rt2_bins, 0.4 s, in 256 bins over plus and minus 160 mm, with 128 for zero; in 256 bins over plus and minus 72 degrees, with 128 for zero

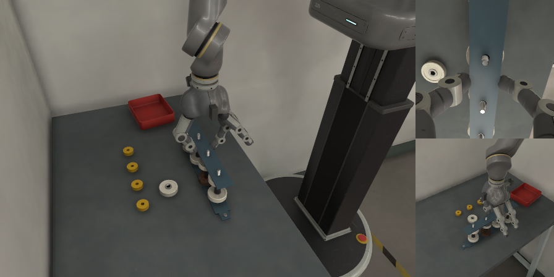R 505 65 103, 0 0 -100, -100 0 0, 33, tips 0 -30 175, 30 114 165, 0 27 177, -30 114 165. Base. Camera 725 641 629, -29 -72 -63, -94 35 2

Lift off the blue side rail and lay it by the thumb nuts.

0 128 128 139 128 128 128 224 128 128 128 128 120 133 128 128 128 128 122 132 128 128 128
